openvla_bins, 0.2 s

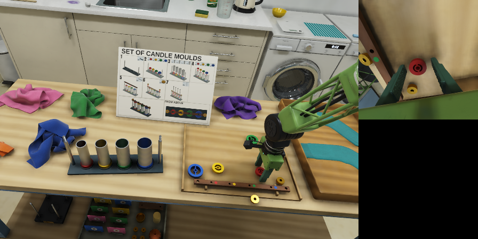R 303 198 913, -8 73 68, 1 -68 73, 60. Base. Camera 760, 8 -73 -68

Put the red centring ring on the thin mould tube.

128 128 128 128 128 128 64 128 128 128
